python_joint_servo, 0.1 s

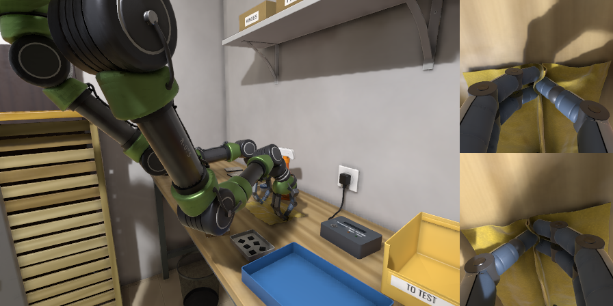R joints -12 22 81 155 72 41, 653 -141 818, 0 0 -100, -89 45 0, 0, tips 0 -8 146, 12 5 147, -12 5 147. L joints -17 36 58 11 -55 164, 713 4 817, 1 -1 -100, 86 -51 1, 0, tips 0 8 146, 12 -5 147, -12 -4 146. Torso joints 589. Camera -73 -571 1237, 70 67 -22, 69 -73 -2
right.servo_j([-0.217, 0.392, 1.413, 2.700, 1.258, 0.708])
right.gripper.move(0.000)
right.move_thumb(0.000, -0.008, 0.146)
right.move_index(0.012, 0.005, 0.147)
right.move_middle(-0.012, 0.005, 0.147)
left.servo_j([-0.305, 0.634, 1.016, 0.186, -0.964, 2.856])
left.gripper.move(0.000)
left.move_thumb(0.000, 0.008, 0.146)
left.move_index(0.012, -0.005, 0.147)
left.move_middle(-0.012, -0.004, 0.146)
torso.move(0.589)

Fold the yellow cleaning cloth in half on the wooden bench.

right.servo_j([-0.217, 0.394, 1.401, 2.700, 1.252, 0.713])
right.move_thumb(0.000, 0.002, 0.142)
right.move_index(0.012, -0.002, 0.144)
right.move_middle(-0.012, -0.003, 0.144)
left.servo_j([-0.307, 0.634, 1.007, 0.184, -0.959, 2.858])
left.move_thumb(0.000, -0.002, 0.141)
left.move_index(0.012, 0.002, 0.144)
left.move_middle(-0.012, 0.002, 0.143)
